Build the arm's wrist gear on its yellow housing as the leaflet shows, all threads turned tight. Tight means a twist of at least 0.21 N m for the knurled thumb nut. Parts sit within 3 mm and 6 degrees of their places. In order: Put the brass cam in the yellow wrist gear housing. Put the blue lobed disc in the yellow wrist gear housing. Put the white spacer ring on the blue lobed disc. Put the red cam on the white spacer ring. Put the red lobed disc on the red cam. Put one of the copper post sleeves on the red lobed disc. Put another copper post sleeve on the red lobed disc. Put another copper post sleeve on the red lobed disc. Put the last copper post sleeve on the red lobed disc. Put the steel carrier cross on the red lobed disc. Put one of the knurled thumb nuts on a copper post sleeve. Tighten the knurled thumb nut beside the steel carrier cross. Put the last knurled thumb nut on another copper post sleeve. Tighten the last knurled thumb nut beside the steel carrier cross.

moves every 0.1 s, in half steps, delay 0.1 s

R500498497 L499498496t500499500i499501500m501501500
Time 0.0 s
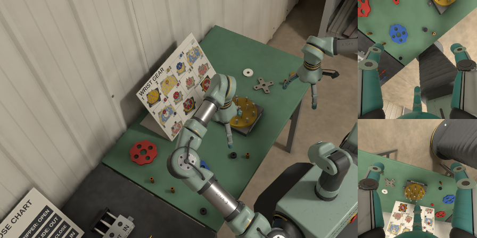C555 R596843512500600500426500433142t500418647i571541647m429541647e660769486 L512831468500600500574500567142t500582647i571459647m429459647e478786408

L491504487t500495500i496503500m504503500
L477514469500502500500i496503500m504502500
L456528446500506500500t500495500i496502500m504502500
R499496496 L434542419500510500500t500496501i494503502m506503502
L418554401500514500500t500488503i484509504m516509504
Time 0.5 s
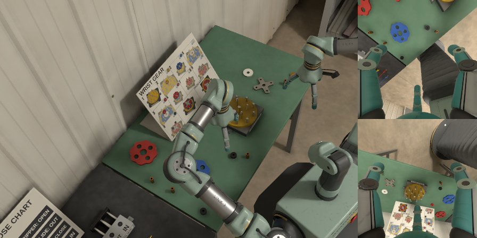C555 R596843512500600500426500433142t500418647i571541647m429541647e660769487 L507835462500600500576500565135t500575647i565463647m435462647e472789402

L412560391500518500500t500499501i496502501m504502501
L409562388500520500500t500494501i490505501m509505501
L409562388500520500500t500506498i509495497m491495497
L409564388500522500500
L410564390500522500500
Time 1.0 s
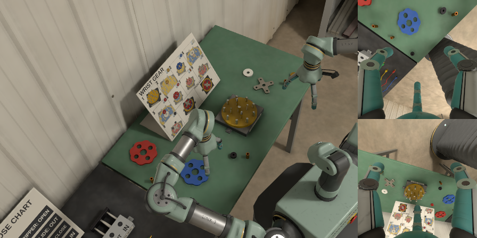C555 R596843512500600500426500433142t500418647i571541647m429541647e660769487 L489847441500600500584500555128t500573647i562465648m438464648e458798379

L409566388500522500500
L409566388500520500500
L413566393500518500500
L418564398500516500500
L432558416499512501500
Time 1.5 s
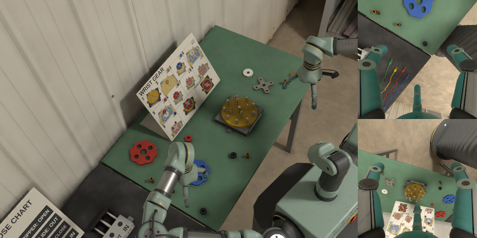C555 R595843512500600500426500433142t500418647i571541647m429541647e660769487 L472861420500600501590499543135t500575647i565463647m435462647e452807353

L449550435499508501500
L468534459
L485518478
hold
hold
